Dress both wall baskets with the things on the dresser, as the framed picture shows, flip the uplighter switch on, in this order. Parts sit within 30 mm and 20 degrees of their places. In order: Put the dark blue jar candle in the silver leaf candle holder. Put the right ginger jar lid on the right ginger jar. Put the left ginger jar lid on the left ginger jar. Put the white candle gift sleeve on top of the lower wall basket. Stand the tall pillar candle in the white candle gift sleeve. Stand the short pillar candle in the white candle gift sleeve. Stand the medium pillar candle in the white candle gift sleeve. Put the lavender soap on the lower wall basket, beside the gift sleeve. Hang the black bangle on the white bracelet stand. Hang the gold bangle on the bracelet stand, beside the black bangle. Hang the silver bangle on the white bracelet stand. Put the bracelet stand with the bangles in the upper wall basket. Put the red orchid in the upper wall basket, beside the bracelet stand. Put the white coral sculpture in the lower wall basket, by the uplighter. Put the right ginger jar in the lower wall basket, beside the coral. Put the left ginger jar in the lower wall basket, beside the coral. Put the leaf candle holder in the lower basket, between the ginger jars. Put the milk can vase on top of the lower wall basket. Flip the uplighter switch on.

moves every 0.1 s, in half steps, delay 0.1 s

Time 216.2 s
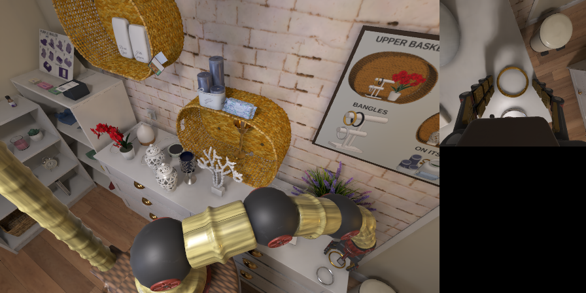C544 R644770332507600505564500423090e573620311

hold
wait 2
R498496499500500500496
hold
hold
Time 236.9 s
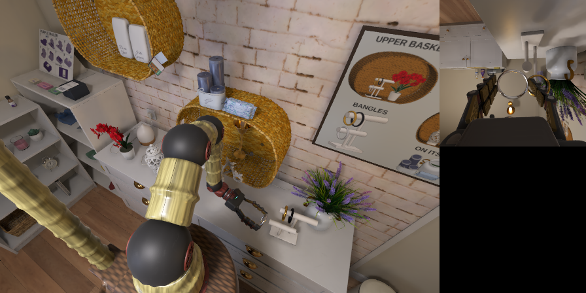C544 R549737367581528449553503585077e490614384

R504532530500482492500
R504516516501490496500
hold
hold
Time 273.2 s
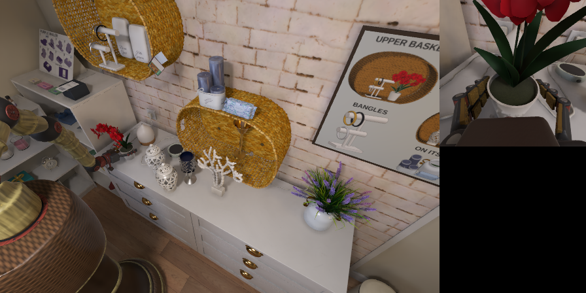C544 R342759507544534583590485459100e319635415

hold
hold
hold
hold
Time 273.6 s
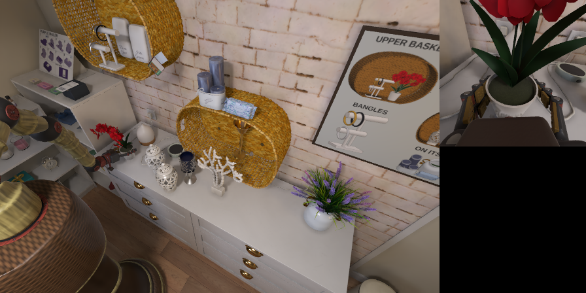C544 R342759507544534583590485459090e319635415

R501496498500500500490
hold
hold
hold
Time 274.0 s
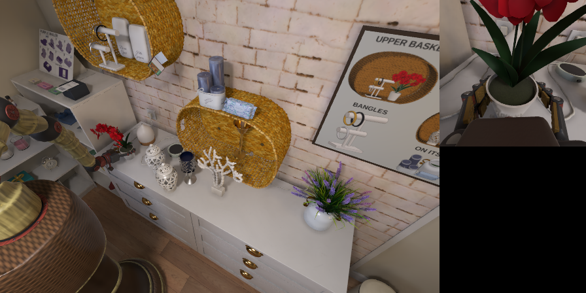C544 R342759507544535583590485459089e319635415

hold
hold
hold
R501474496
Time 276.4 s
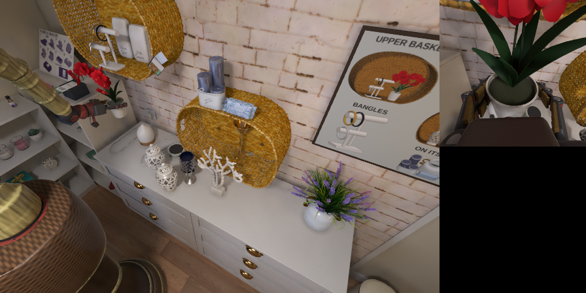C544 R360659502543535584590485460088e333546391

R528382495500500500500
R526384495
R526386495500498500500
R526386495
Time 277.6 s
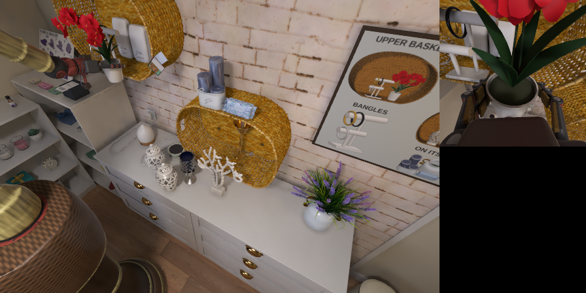C544 R372607502541535584591485462088e339516361

hold
R515494512499500504500
R530492533
R543494557
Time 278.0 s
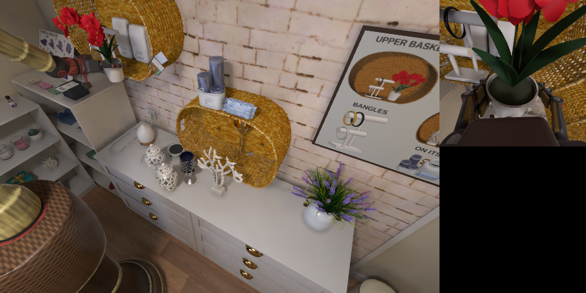C544 R374606504540535584591486462088e339516362

R546496568499500502500
R548496575
R547496573500500500500e521534568
R545494570e523538568
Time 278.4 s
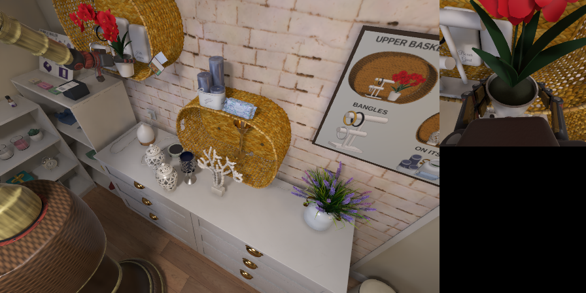C544 R383607519540537584591486462088e343520373

R544494568e525538567
R538490560
R533496548
R526500536
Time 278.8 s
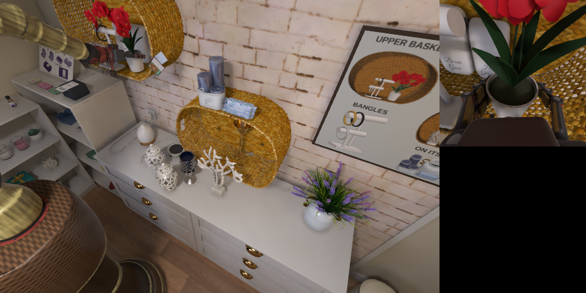C544 R391607534540537584591486462088e347526385

R518504526
hold
R502496499
hold
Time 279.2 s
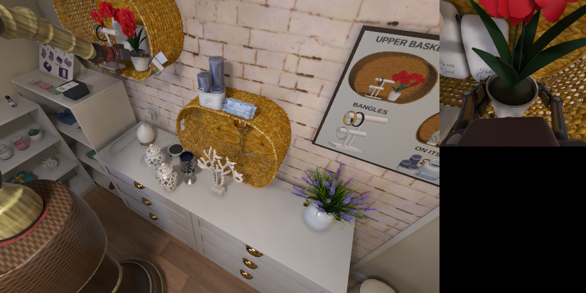C544 R394609539540536584591486462088e349529390

hold
hold
R503496497
R505496497
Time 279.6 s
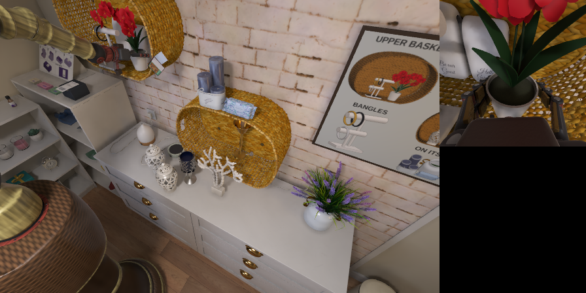C544 R394609539540536584591486462088e349529390

hold
hold
hold
R502496494
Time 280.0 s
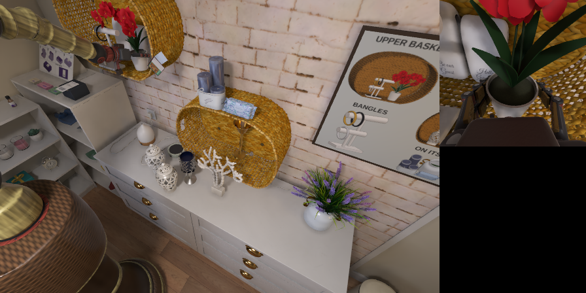C544 R395609539540536584591486462088e349530390

R502498494
R501502496
R501502496
R502502494
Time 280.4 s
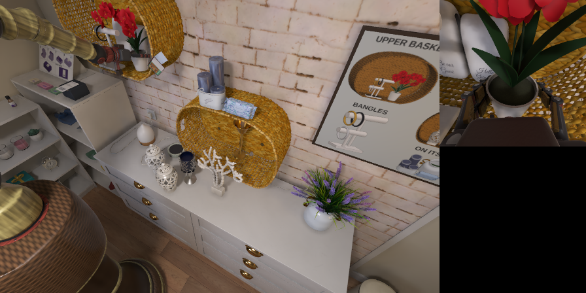C544 R395610539540536584591486462088e349530391

R502502494
R502502494
R502502494
R502502494
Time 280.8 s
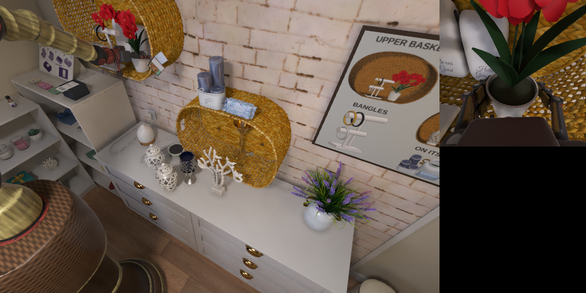C544 R395611539540536584591486462088e349531391

R502504494
R501496496
hold
hold
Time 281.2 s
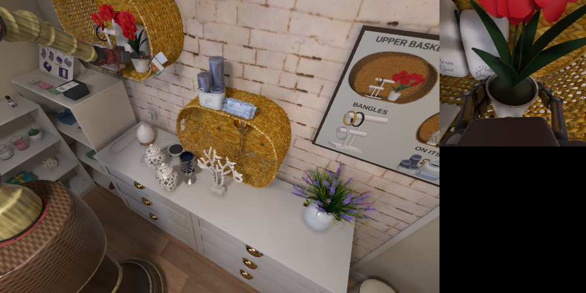C544 R395611539541536584591486462088e349531391

R502496494
hold
hold
R502496494499500502505
R502498494499500502509
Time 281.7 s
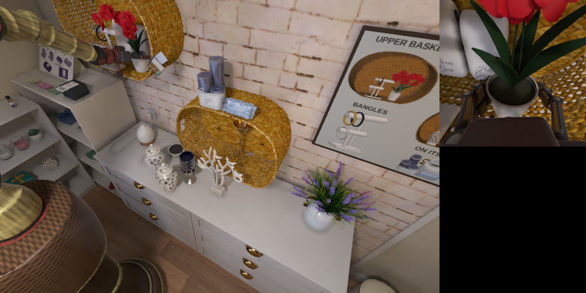C544 R395611539540536584591486462088e349531391

hold
R502500494500500500510
R503498497500500500507
hold
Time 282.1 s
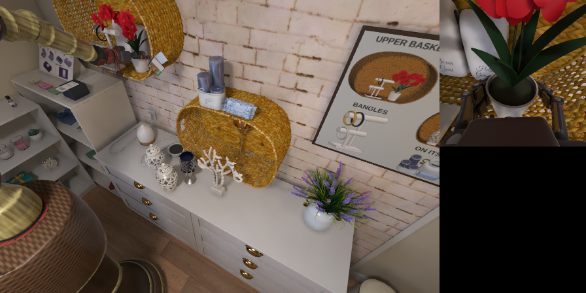C544 R394611539540536584591486462093e349531391

hold
hold
hold
hold
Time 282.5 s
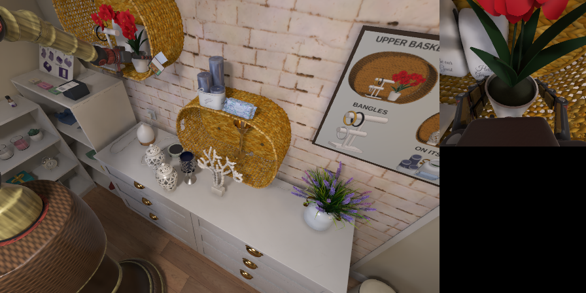C544 R395612539540536584591486462098e349531391

hold
hold
hold
R500496494
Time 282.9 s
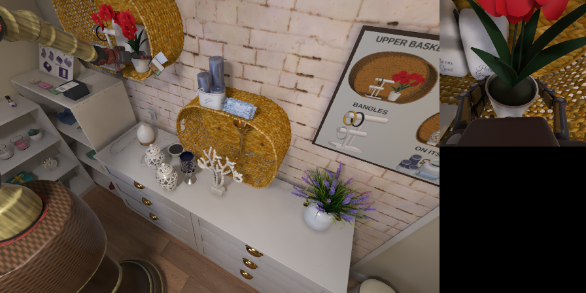C544 R395612539540536584591486462098e349531391

hold
hold
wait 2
R501496496500500500510
hold
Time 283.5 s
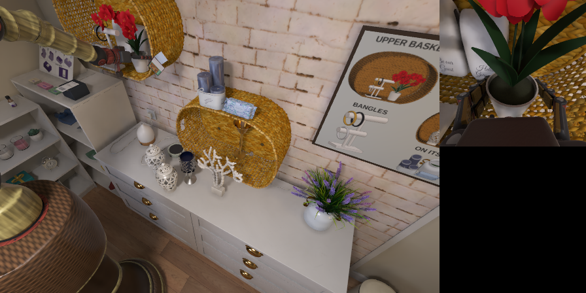C544 R394612539540536584591486462098e349531391

hold
R502496494
hold
hold
hold
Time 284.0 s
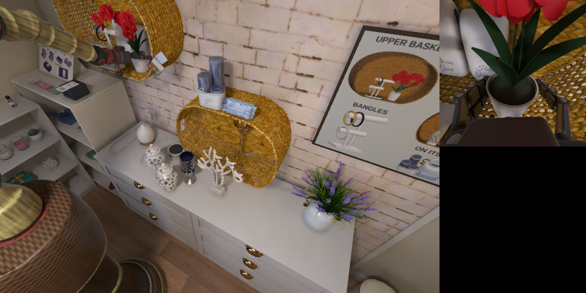C544 R394612539540536584591486462107e349531391

hold
R492488477
R483480456
R475470437
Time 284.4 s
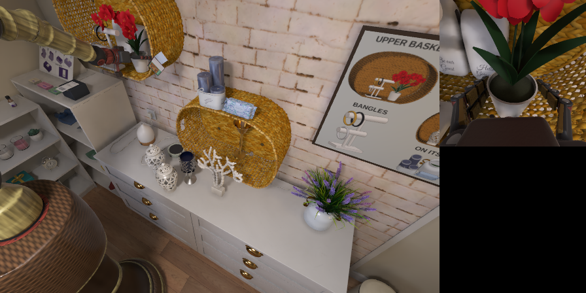C544 R393611537540536584592486462108e349530390

R474470429500500500496
R478474420
R488486408499498502500
R503492397501496502500
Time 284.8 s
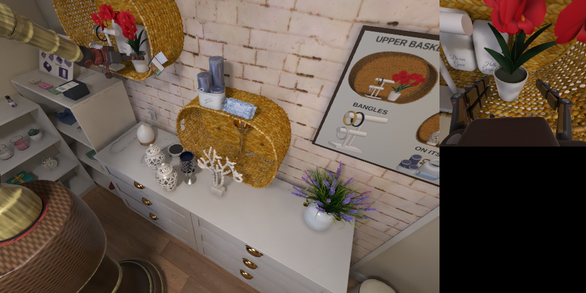C544 R388606522540536584592486463108e346523378

R514500388501496502500
R522512382501498502500
R527522385501500502500
R536540396501500502500
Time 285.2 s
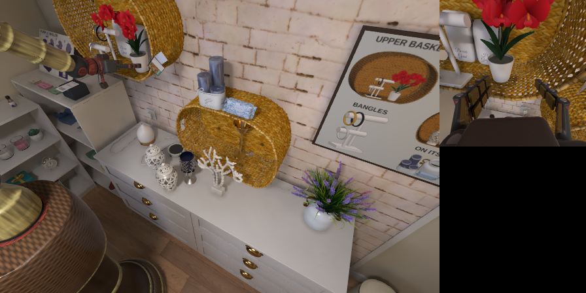C544 R391607499537535586593488465104e344519359

R545556411501500502500
R554572423501502502500
R559578435501504502500
R560584438501504502500
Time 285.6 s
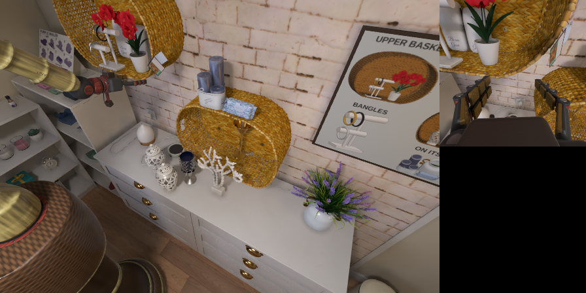C544 R400619482537535586593490464104e346522351

R560582438501504502500
R558580437501504502500
R558578437502506501500
R558580437502506501500
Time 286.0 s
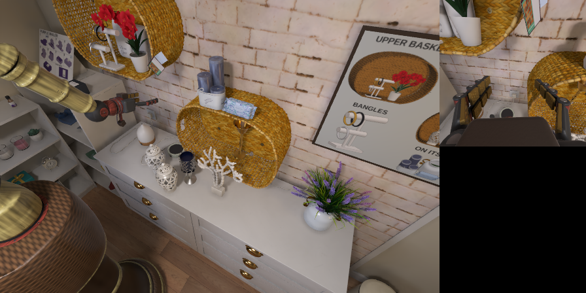C544 R412637470538535586592493463104e353528355

R558582439502506501500
R560582440504506501500
R560582440
R558580439502506501500
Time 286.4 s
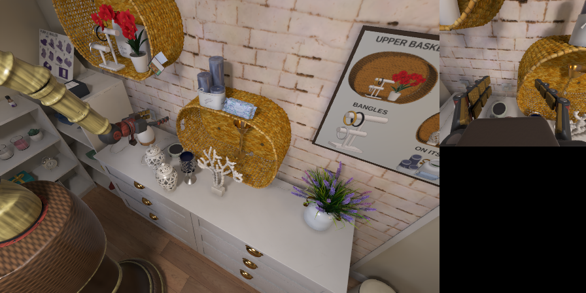C544 R425655458540533585591494459104e364537360

R558580439502506501500
R556582438502506501500
R558580439502506501500
R557580441502506501500
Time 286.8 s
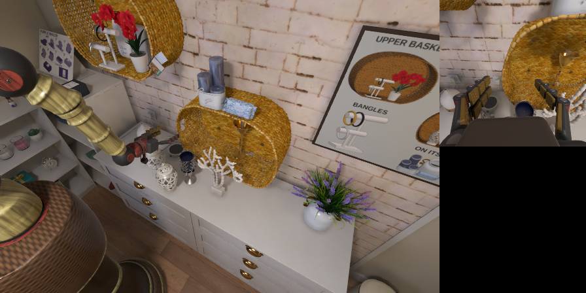C544 R437672446543532585590495456104e377550363

R557580441502506501500
R555582440502508501500
R555580440502508501500
R555580440502506501500
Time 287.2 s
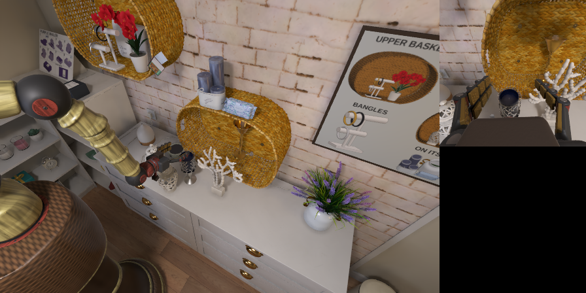C544 R449690434546531583588497453104e391565361

R556580438502506501500
R556582438502506501500
R555580442502506501500
R560580448502504501500
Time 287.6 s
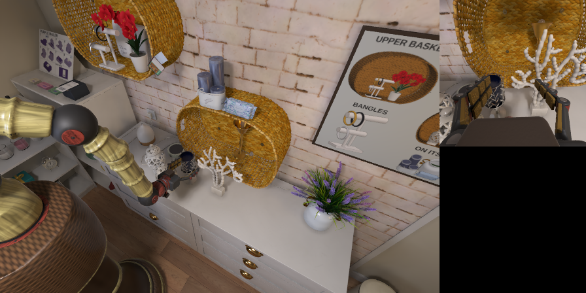C544 R461707422548529583587498450104e403582356

R563580457504500499500
R570580469
R577576483
R579566500500500500500
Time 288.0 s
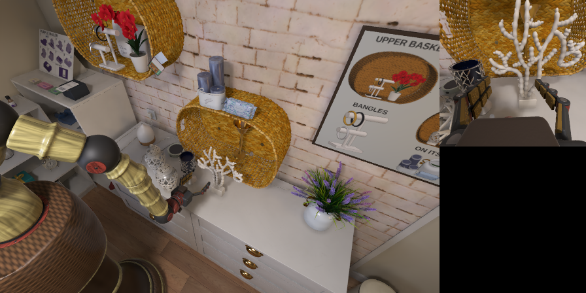C544 R476725415548527584587500450104e414603349

R572556511500498500500
R554540517500498500500
R536522514500498500500
R516508509e497526503
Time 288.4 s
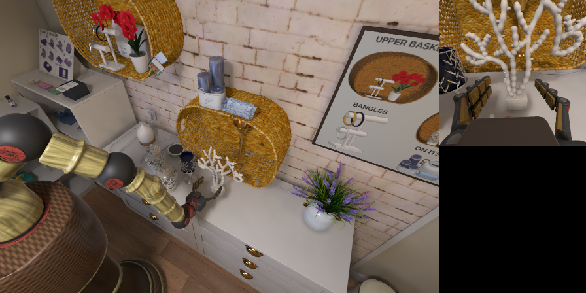C544 R489737417546526585588500452104e420619348

hold
hold
hold
hold
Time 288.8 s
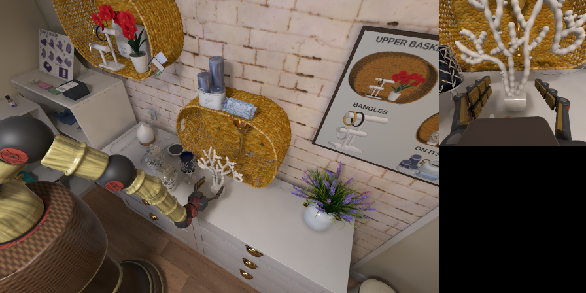C544 R491737417546526585588500452104e420622348

R500496500
R499494502
R497494503
hold
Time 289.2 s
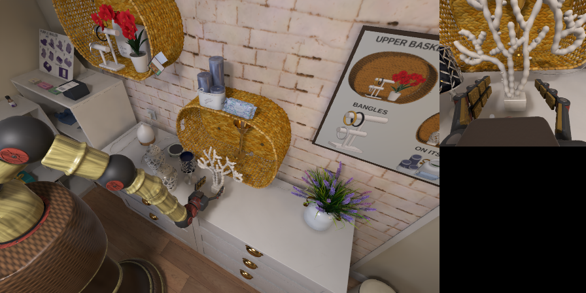C544 R491737418546526585588500452104e420622348

hold
hold
R507500512500504500500
R516504525500508500500
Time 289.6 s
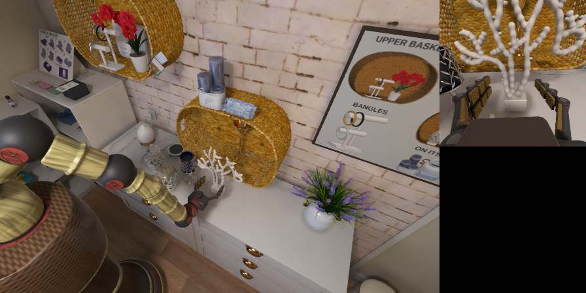C544 R491737418546526585588500452104e420622348

R522506533500510500500
R520508532500508500500
R520506532
R519504530
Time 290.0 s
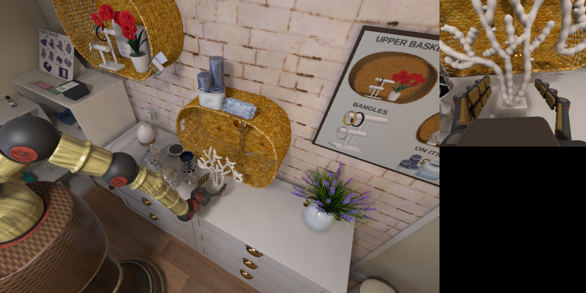C544 R496739425551526582585500447104e419625353

R516504527
R511502522
R505500512
hold
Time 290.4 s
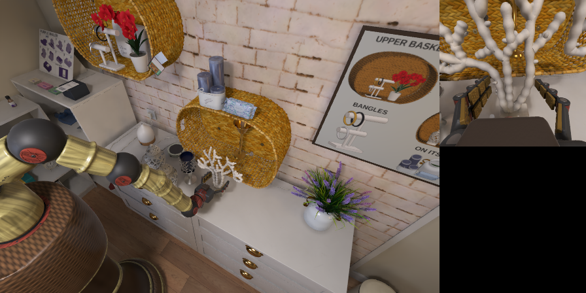C544 R499741430551526582585500447104e420629357

hold
hold
R496496499
hold
R496496499
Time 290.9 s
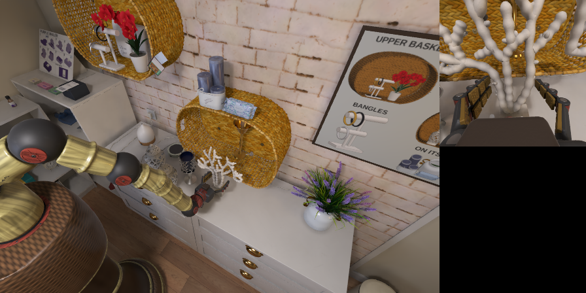C544 R500741431551526582585500447104e420629357

R494496498
hold
hold
hold
R498496499500500500460
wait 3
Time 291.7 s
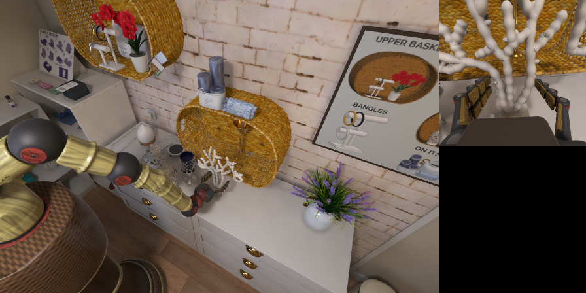C544 R499741431551526582585500447104e420629357

hold
hold
hold
hold
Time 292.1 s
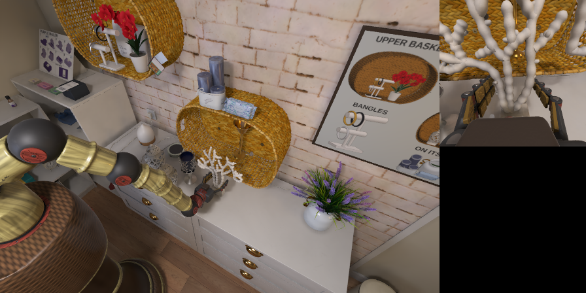C544 R499741431551526582585500447085e420629357

hold
hold
hold
hold
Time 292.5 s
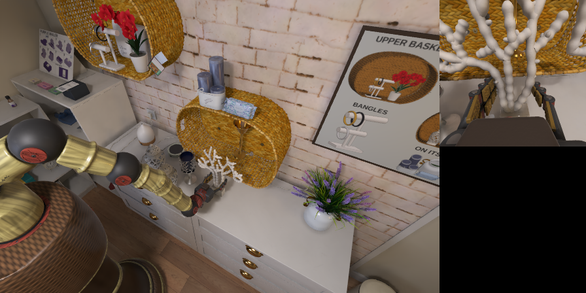C544 R499741431551526582585500447072e420629357

hold
hold
R496476499
R496452499
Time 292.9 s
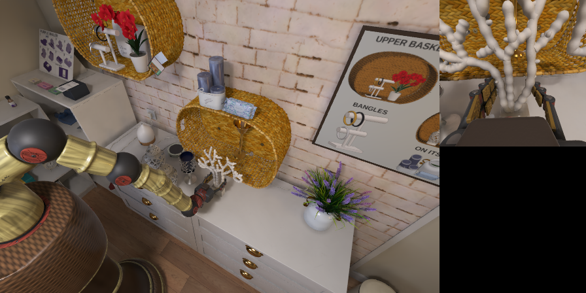C544 R499741431551526582585500447071e420629357

R500422500
R498402501
R495390503501498498500
R492386506501496498500
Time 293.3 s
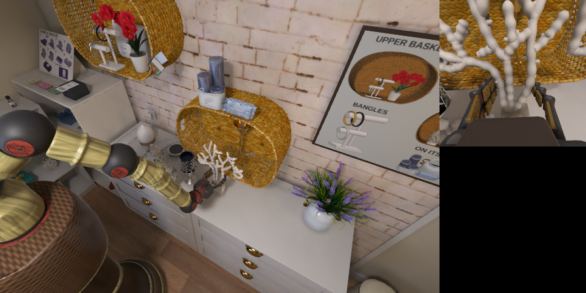C544 R499730430551527582585501447071e419616357

R491394510502494499500
R493406511502494499500
R494430509
R496448507501496498500
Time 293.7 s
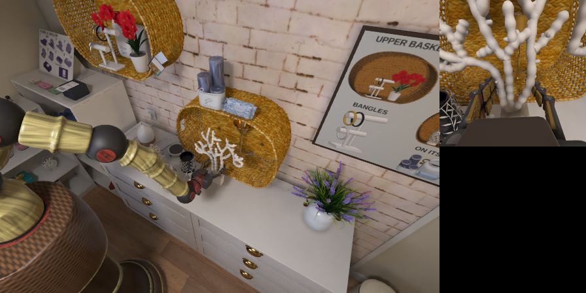C544 R497710432549526583586501449071e417598356

R495470503
hold
hold
R498490499
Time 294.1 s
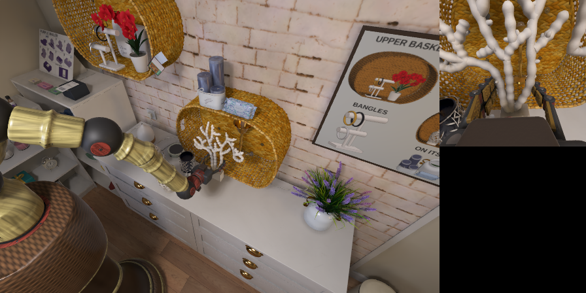C544 R497704433548526584587500450071e416593356

R499490502
R508492517
R520492534
R531494554
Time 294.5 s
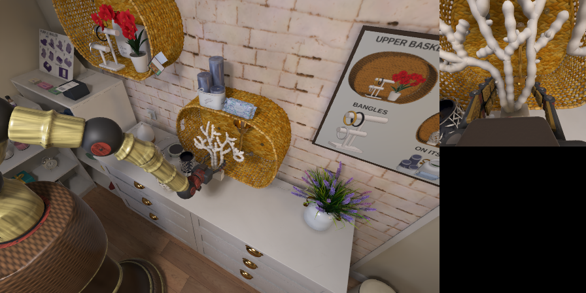C544 R498704434548526584587500450071e416593357

R537496564
R535496563
R530494556
R525492552
